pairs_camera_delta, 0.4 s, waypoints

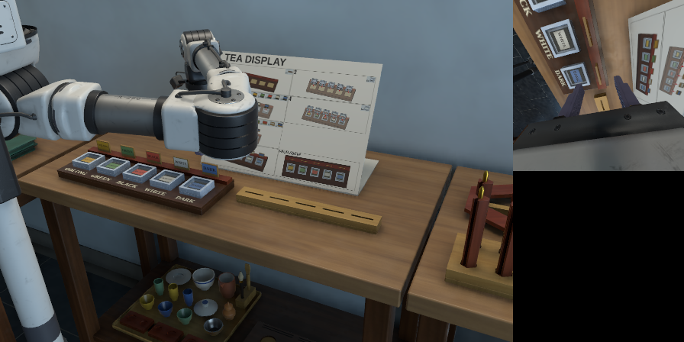R -113 -62 1136, 4 89 46, 47 -43 77, 56. Base. Camera 1377, -4 -89 -46

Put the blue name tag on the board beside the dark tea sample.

position x=-23 y=-75 z=-26 rotation rx=-0.1 ry=+0.0 rz=+0.1 | base forward=+0 left=+0 turn_left=+0.0
